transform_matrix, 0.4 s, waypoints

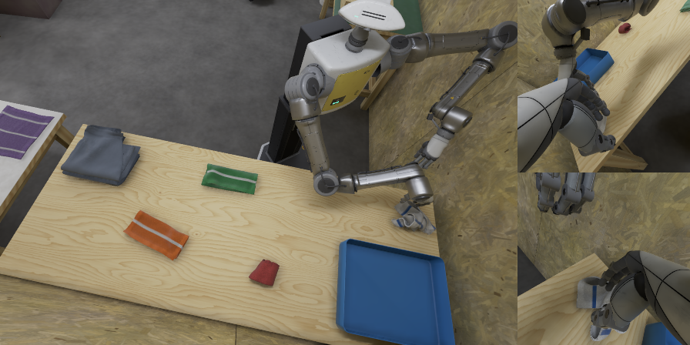R 636 99 138, 0 -1 -100, 38 93 -1, 45, tips 14 20 134, 25 82 135, 7 82 135, -11 82 131. L 498 217 203, 0 0 -100, -53 85 0, 35, tips 14 -25 134, 25 -76 135, 6 -76 135, -11 -77 131. Base. Camera 574 -748 1150, -34 26 -90, 48 87 8
right matrix: -0.925 0.379 -0.005 0.636 0.379 0.925 -0.007 0.099 0.002 -0.008 -1.000 0.138; gripper: 0.045; thumb: 0.014 0.020 0.134; index: 0.025 0.082 0.135; middle: 0.007 0.082 0.135; ring: -0.011 0.082 0.131
left matrix: -0.848 -0.531 -0.004 0.498 -0.531 0.848 -0.001 0.217 0.003 0.001 -1.000 0.203; gripper: 0.035; thumb: 0.014 -0.025 0.134; index: 0.025 -0.076 0.135; middle: 0.006 -0.076 0.135; ring: -0.011 -0.077 0.131
base: 0.000 0.000 0.000

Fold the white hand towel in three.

right matrix: -0.938 0.347 0.000 0.642 0.347 0.938 -0.004 0.132 -0.002 -0.003 -1.000 0.118; thumb: 0.013 0.020 0.134; index: 0.025 0.081 0.135
left matrix: -0.848 -0.531 -0.004 0.498 -0.531 0.848 -0.001 0.217 0.004 0.001 -1.000 0.203
